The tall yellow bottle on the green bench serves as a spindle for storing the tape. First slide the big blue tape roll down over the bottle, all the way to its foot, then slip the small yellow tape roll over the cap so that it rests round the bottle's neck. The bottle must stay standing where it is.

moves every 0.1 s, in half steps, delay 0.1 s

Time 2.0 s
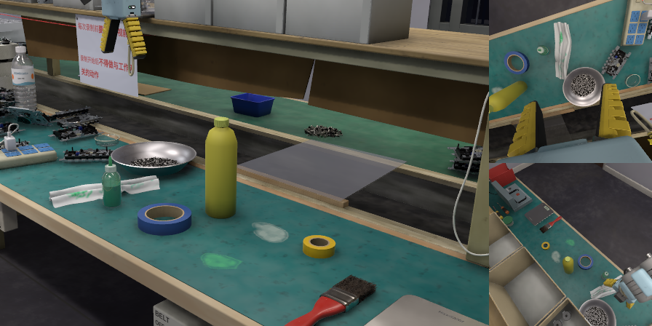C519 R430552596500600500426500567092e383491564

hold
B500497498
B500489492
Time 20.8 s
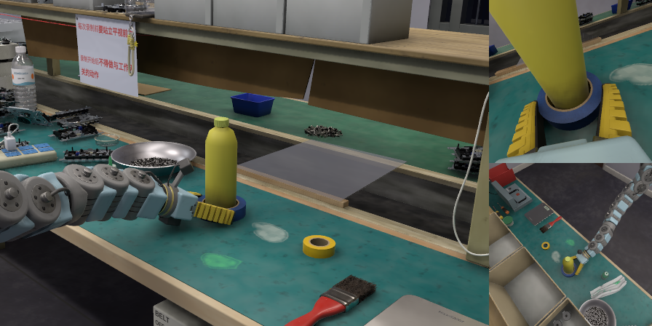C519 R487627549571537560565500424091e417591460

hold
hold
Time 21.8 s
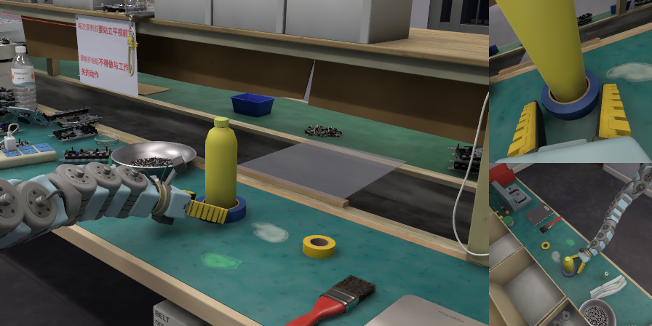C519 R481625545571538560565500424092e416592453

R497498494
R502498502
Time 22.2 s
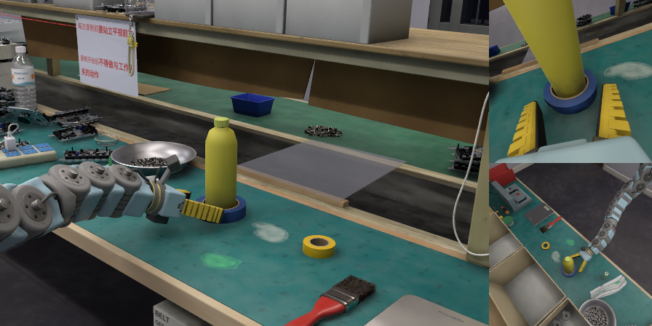C519 R481624544571537560565500424092e416592452

R483486483497502505500
R470476465492502512500
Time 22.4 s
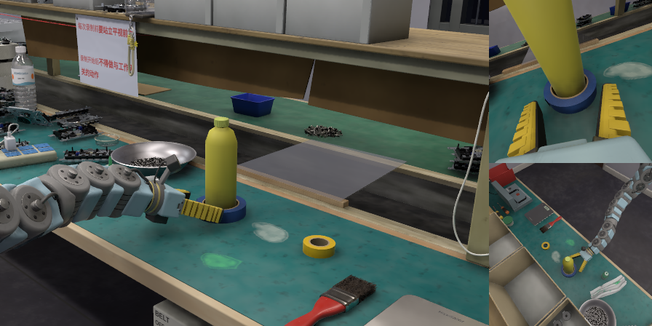C519 R479623543571539559564500423092e416592450

R483482450490506512500e509486460
R506492442492510512500
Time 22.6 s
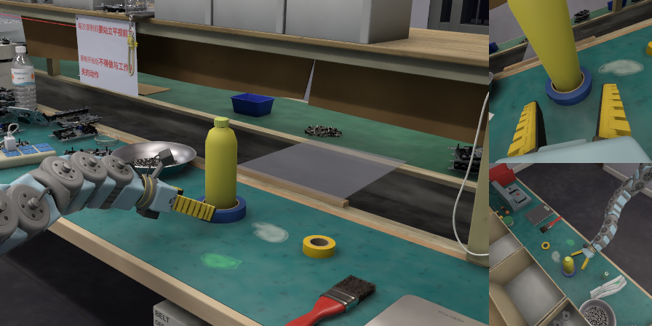C519 R477621537570545556563500422092e417590445

R529500430494516511500
R551508418494522511493
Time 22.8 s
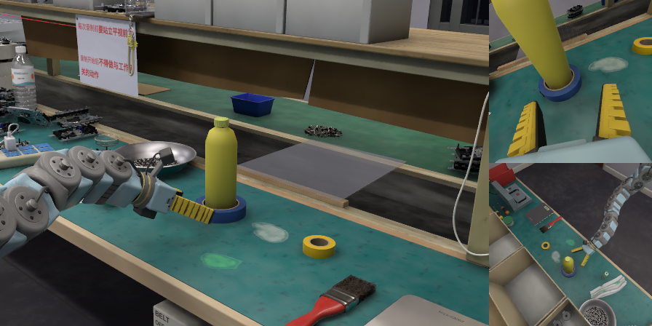C519 R479621529570549551558501419092e419589441

R559508419494522511500
R564506420494520511500
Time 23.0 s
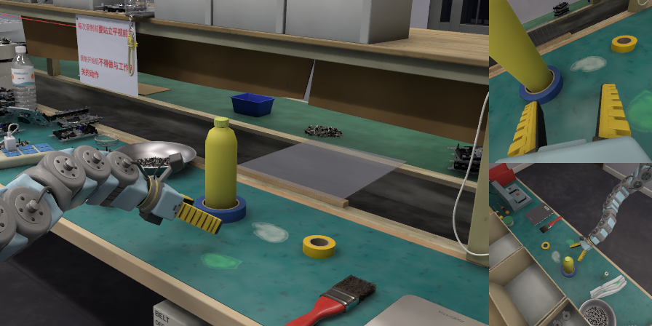C519 R485622520572554544551502414085e422587437

R571502425496518511500
R578500434495516509500e536482484
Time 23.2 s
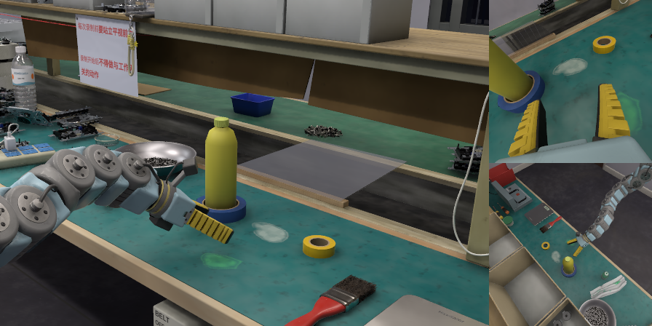C519 R493622511572557538545502411085e426585433

R586496447495514507500e540480495
R590490458495510507500e549474504
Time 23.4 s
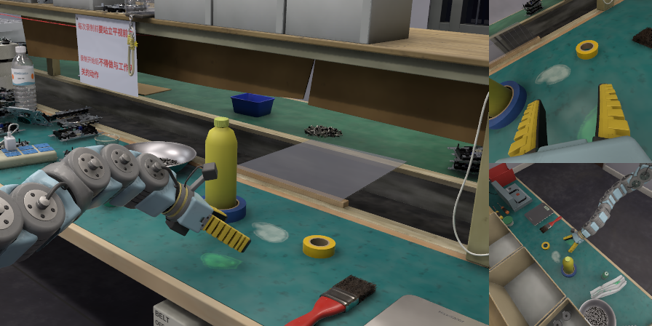C519 R502622505573560533540502409085e431583432

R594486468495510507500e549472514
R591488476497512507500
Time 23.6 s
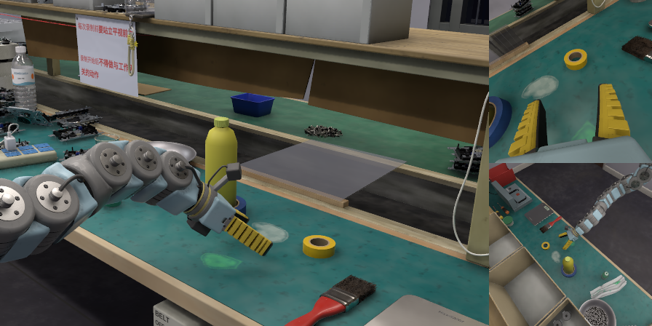C519 R513621501572563529537501407085e436580433

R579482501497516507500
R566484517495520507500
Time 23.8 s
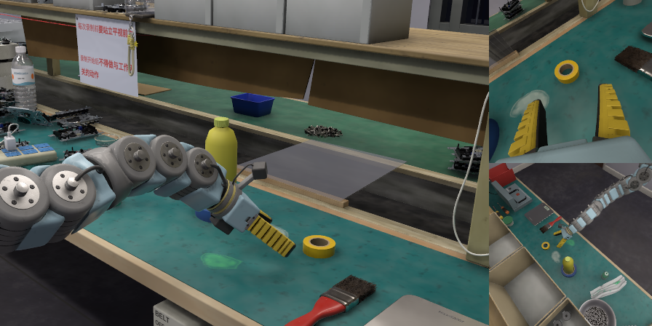C519 R523619500572565525532502405085e441577439

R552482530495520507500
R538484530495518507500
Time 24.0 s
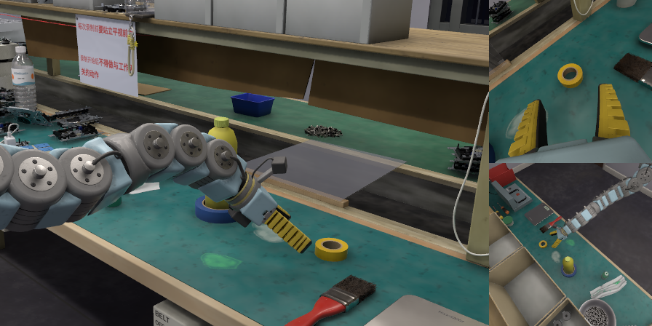C519 R529618503571568519525501403085e444573449

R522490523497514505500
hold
